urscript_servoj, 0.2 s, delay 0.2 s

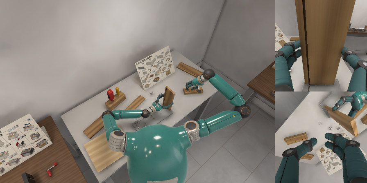R joints 92 109 -45 116 119 -85 -45, 415 -332 336, 27 23 -94, 9 96 26, 17, tips 0 -18 146, 12 17 146, -12 16 147. L joints 74 33 -77 112 144 33 5, 449 -184 160, 48 -88 0, -88 -48 0, 88, tips 0 55 145, 12 -51 147, -12 -51 146. Torso joints 431. Base. Camera -358 147 1403, 60 -6 -80, -12 -99 -2
servoj([1.6112, 1.9110, -0.7804, 2.0251, 2.0768, -1.4829, -0.7787]) # right
rq_move(220) # right
set_thumb([0.000, -0.018, 0.146]) # right
set_index([0.012, 0.017, 0.146]) # right
set_middle([-0.012, 0.016, 0.147]) # right
servoj([1.2944, 0.5747, -1.3462, 1.9524, 2.5063, 0.5738, 0.0926]) # left
rq_move(77) # left
set_thumb([0.000, 0.055, 0.145]) # left
set_index([0.012, -0.051, 0.147]) # left
set_middle([-0.012, -0.051, 0.146]) # left
set_torso([0.431])
set_base([0.000, 0.000, 0.0000])

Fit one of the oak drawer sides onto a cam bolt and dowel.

servoj([1.6111, 1.9089, -0.7807, 2.0208, 2.0760, -1.4842, -0.7810]) # right
rq_move(219) # right
servoj([1.2705, 0.5654, -1.3455, 1.9260, 2.4773, 0.5509, 0.1039]) # left
rq_move(107) # left
set_thumb([0.000, 0.010, 0.137]) # left
set_index([0.012, -0.015, 0.142]) # left
set_middle([-0.012, -0.015, 0.141]) # left
set_base([0.000, 0.000, 0.0002])
